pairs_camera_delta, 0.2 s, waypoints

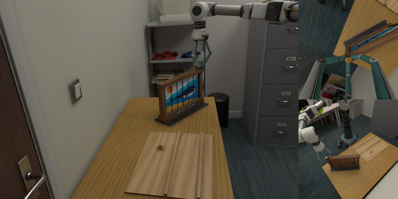R 274 -180 1347, 8 92 38, -96 -3 27, 16, tips 0 -14 199, 13 7 200, -13 7 199. Base. Camera 595, -8 -92 -38

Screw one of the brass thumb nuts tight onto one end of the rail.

position x=+0 y=-1 z=+0 rotation rx=+0.1 ry=-0.2 rz=-0.1 grip=+3 thumb thumb_x=+0 thumb_y=-2 thumb_z=+0 index index_x=+1 index_y=+0 index_z=+0 middle middle_x=-1 middle_y=+1 middle_z=+0 | base forward=+0 left=+0 turn_left=+0.0
